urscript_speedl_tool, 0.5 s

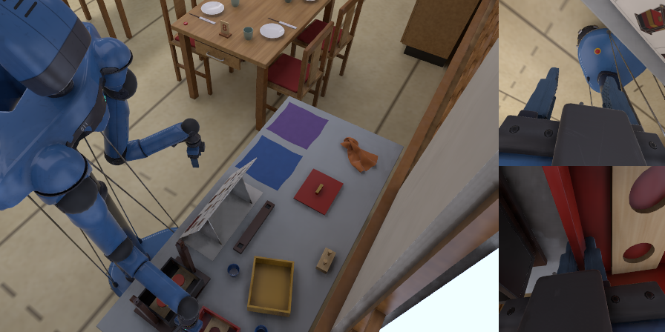R -233 1492 266, -10 98 -18, 87 0 -49, 12. L -247 1341 986, 0 100 0, -6 0 -100, 60. Base. Camera 1531, 0 82 58, 100 0 0

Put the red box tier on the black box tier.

speedl(in_tool([-0.013, -0.001, -0.069, 0.00, 0.01, 0.00]), a=5) # right
rq_move(255) # right
speedl(in_tool([0.000, 0.000, 0.000, 0.00, 0.00, 0.00]), a=5) # left
rq_move(92) # left
set_base([0.000, 0.000, 0.000])
